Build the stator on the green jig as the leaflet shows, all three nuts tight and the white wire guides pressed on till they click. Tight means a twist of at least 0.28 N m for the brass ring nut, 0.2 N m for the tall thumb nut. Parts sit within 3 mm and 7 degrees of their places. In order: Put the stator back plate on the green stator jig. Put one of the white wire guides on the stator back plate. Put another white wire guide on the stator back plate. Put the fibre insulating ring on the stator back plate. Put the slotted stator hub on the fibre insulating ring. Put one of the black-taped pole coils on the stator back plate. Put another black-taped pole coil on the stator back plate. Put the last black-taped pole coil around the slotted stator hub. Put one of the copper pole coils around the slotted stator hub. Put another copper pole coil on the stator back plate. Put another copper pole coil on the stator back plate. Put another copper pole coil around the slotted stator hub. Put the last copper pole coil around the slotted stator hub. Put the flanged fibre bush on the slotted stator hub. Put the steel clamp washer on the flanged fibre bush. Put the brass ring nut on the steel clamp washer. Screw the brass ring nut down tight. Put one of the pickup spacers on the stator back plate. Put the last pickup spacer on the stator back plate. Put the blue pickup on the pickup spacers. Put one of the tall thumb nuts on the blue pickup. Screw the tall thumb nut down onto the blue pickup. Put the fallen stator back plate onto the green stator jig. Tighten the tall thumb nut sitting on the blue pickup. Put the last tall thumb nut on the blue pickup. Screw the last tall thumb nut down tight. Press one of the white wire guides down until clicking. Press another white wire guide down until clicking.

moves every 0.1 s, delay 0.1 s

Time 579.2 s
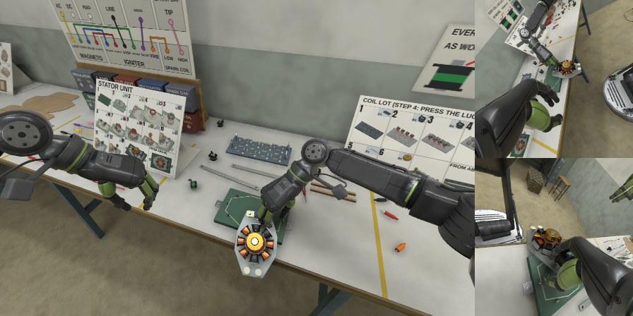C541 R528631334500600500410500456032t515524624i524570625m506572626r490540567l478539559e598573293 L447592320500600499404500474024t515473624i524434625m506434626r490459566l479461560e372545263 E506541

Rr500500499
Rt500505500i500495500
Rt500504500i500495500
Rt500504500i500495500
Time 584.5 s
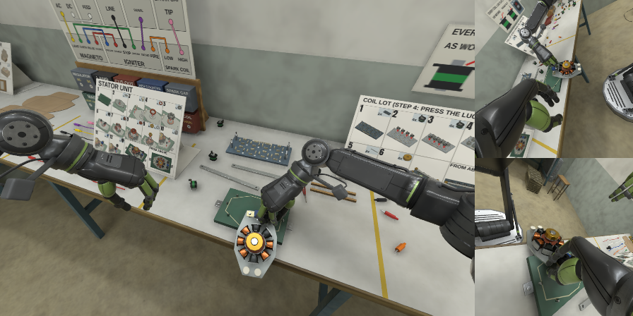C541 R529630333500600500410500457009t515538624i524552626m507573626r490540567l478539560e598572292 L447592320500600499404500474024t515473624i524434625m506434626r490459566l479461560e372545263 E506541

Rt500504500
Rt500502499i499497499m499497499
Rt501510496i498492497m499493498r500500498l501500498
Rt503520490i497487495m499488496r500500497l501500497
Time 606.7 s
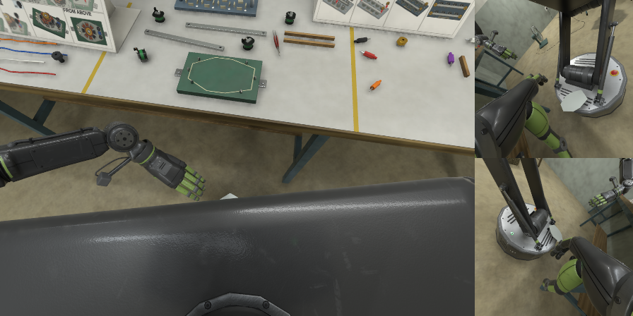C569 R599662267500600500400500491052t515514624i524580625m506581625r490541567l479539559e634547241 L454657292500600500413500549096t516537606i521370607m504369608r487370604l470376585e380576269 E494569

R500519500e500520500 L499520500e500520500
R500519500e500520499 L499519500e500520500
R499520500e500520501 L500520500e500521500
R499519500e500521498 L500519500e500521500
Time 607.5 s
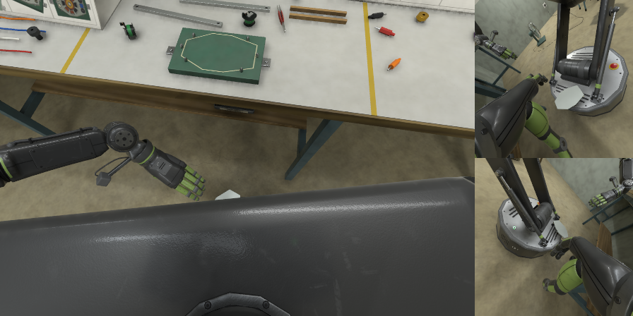C569 R599662267500600500400500491052t515514624i524580625m506581625r490541567l479539559e634547241 L454657292500600500413500549096t516537606i521370607m504369608r487370604l470376585e380576269 E494569

R500518501e500521497 L500519500e500520500
R500519499e500520499 L500519500e500520500
R499521500e500520503 L500521500e500521500
R499520500e500521500 L499520501e500521500
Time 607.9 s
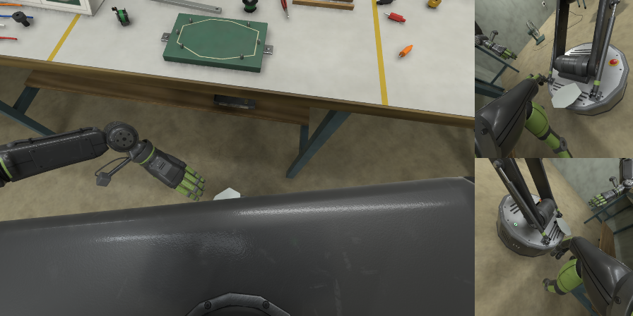C569 R599662267500600500400500491052t515514624i524580625m506581625r490541567l479539559e634547241 L454657292500600500413500549096t516537606i521370607m504369608r487370604l470376585e380576269 E494569

R500520500e500521500 L499521501e500521500
R500519500e500521498 L499520500e500520500
R500520500e500521500 L500520500e500521500
R499520500e500521500 L500520500e500521500
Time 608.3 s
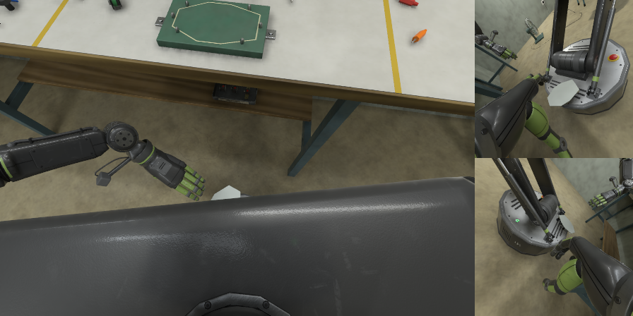C569 R599662267500600500400500491052t515514624i524580625m506581625r490541567l479539559e634547241 L454657292500600500413500549096t516537606i521370607m504369608r487370604l470376585e380576269 E494569

R499518501e500522495 L500519500e500520500
R500514501e499520491 L500515500e499518499
R500510500e499514493 L499510500e499514499
R499506500e500508498 L499506500e499508500
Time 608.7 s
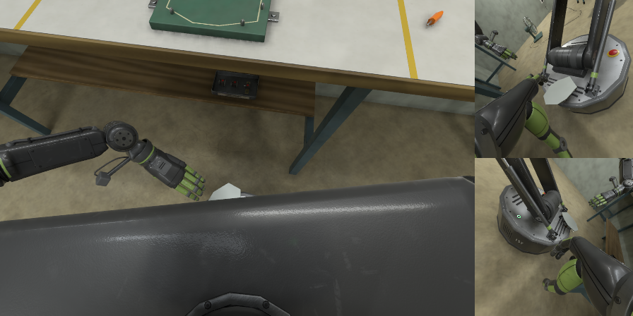C569 R599661267500600500400500491052t515514624i524580625m506581625r490541567l479539559e634547239 L454656292500600500413500549096t516537606i521370607m504369608r487370604l470376585e380576269 E494569

L500503501
hold
hold
R500500501
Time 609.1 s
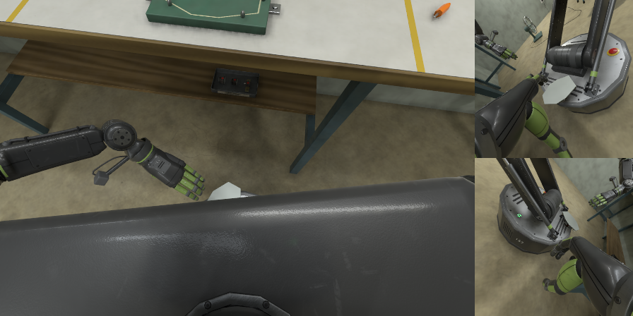C569 R599660267500600500400500491052t515514624i524580625m506581625r490541567l479539559e634547238 L454655292500600500413500549096t516537606i521370607m504369608r487370604l470376585e379575269 E494569

hold
L503501499t499495505i500507506m500507506r500507506l502507507
L515506496t500488510i500512510m500512510r500512510l502511511
L528511492i500513510m500512510r500511509l502511510
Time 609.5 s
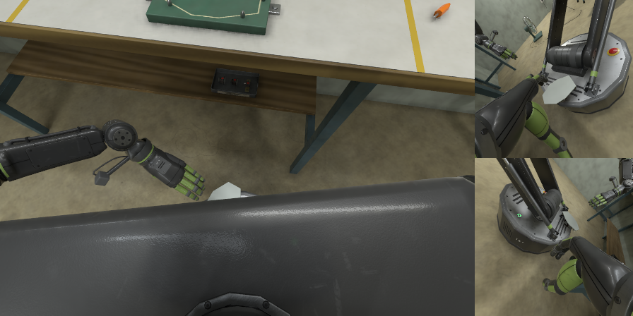C569 R599660267500600500400500491052t515514624i524580625m506581625r490541567l479539559e634547238 L454655292500600500413500549096t515536607i521372609m504371610r487371606l470379588e380575270 E494569

L533513490t500491506i500512508m500512508r500511508l500505504
L534513490t500494504i500506504m500506504r500504503
L534513491t500495502i500504502m500504502r500504503l499499499
L533513490t500496502
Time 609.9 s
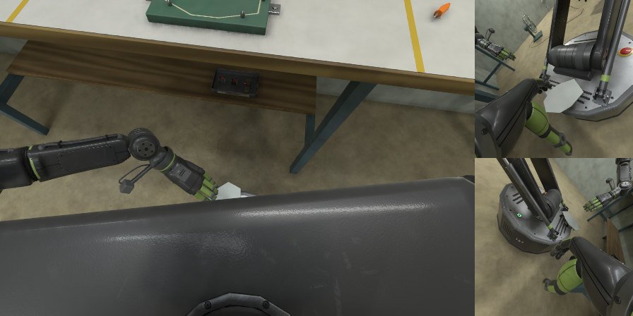C569 R599660267500600500400500491052t515514624i524580625m506581625r490541567l479539559e634547238 L468660288500600500413500549096t515523617i521387620m504386621r487385617l472392600e387583275 E494569

L533513490500499499500t500501500i500503501m500502501
L531513490t500495501i500507502m500505501e522516509
L520514491t500501500i500499500m499500500
L510516492t500499500m500499500
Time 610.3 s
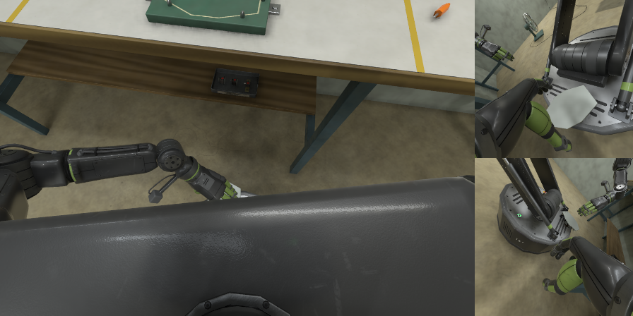C569 R599660267500600500400500491052t515514624i524580625m506581625r490541567l479539559e634547239 L482667284500600500413500549096t515519619i521391622m504389622r487387618l472393601e397591279 E494569

L506517492t500501500m500498500
L505514493
L502508496
hold
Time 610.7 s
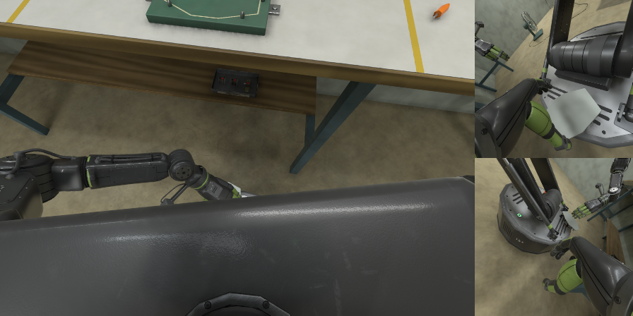C569 R599660267500600500400500491052t515514624i524580625m506581625r490541567l479539559e634547239 L486674280500600500413500549096t515518620i521388621m504388622r487387618l472393601e401596278 E494569

L500500500
hold
L500502500499500500500t500504497i500493495m500493495r500493495l500492494
L499509499496500502500t501513493i500481486m500486489r500483487l498484485
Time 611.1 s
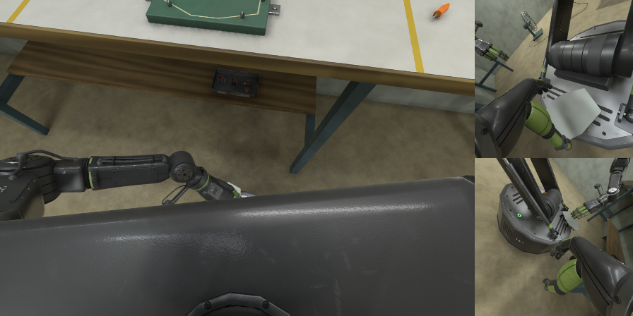C569 R599660267500600500400500491052t515514624i524580625m506581625r490541567l479539559e633547239 L486675280500600500413500549096t515518620i521388621m504388622r487387618l472393600e401596278 E494569

L499516499493500504500t500516488i500484487
L498520499491500505500t499512491m500490492r500491492
L498520499491500505500t499505494m500494495r500497497
L499518499t500502497l499497496
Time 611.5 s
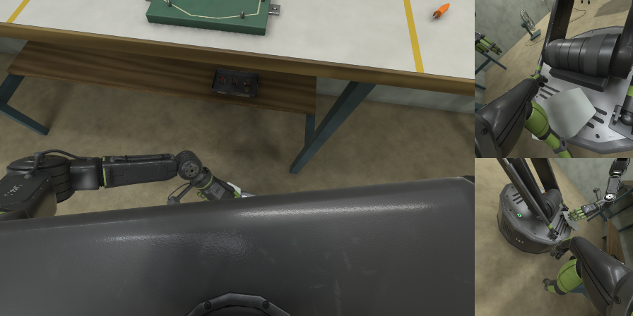C569 R599660267500600500400500491052t515514624i524580625m506581625r490541567l479539559e633547239 L486682279494599489413500549096t515535608i521371607m504372610r487370605l471380589e406599280 E494569

L500517500
L499515500500500500500l499497496
L500513500
L500510500l499497496
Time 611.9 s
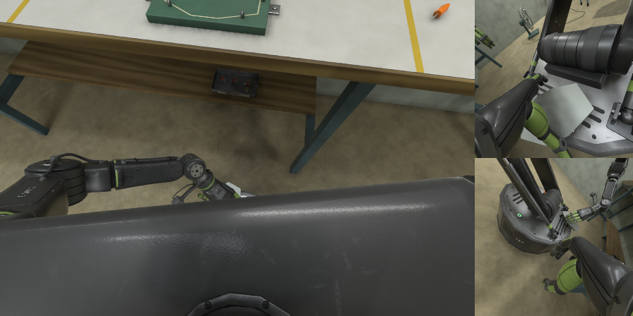C569 R599660267500600500400500491052t515514624i524580625m506581625r490541567l479539559e633547239 L485689278492599486413500549096t515536606i521371607m504370608r487370605l471379588e410602279 E494569

L499508500
Ll499497496
L500501500
Ll499497496
